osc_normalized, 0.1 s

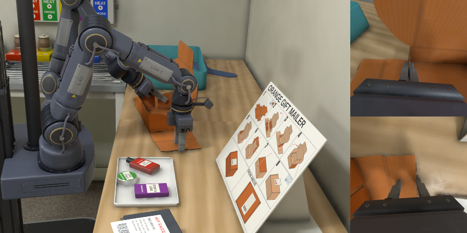R 442 -252 17, 0 8 -100, 2 -100 -8, 41. L 464 107 48, 79 1 -61, 1 -100 0, 2. Base. Camera 84 -1623 677, 22 90 -37, 97 -23 3

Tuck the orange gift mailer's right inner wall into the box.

[-0.001, 0.022, 0.067, 0.000, 0.000, 0.000, 0.27, 0.000, 0.000, 0.000, 0.000, 0.000, 0.000, 1.00, 0.000, 0.000, 0.000]
